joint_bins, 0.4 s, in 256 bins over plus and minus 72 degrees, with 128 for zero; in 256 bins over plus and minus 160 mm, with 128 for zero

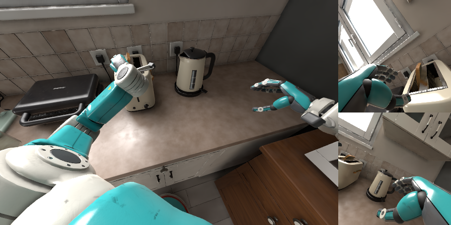R joints 115 56 -119 114 53 -2 76, 382 -45 262, 15 69 -71, 79 35 50, 45, tips 10 3 82, 14 58 83, 3 58 83, -8 59 80, -18 57 72. L joints 19 50 -5 126 -22 -99 79, 347 359 253, 55 50 -67, -11 -75 -65, 38, tips 10 -7 82, 14 -55 83, 3 -54 83, -9 -55 81, -18 -56 73. Torso joints 486. Camera 94 39 453, 56 32 -76, 50 -87 0

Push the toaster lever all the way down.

128 128 128 128 128 128 128 182 128 128 128 128 128 128 128 128 128 128 128 128 128 128 128 104 137 133 145 134 137 122 150 128 128 128 128 128 128 128 128 128 128 128 128 128 128 128 128
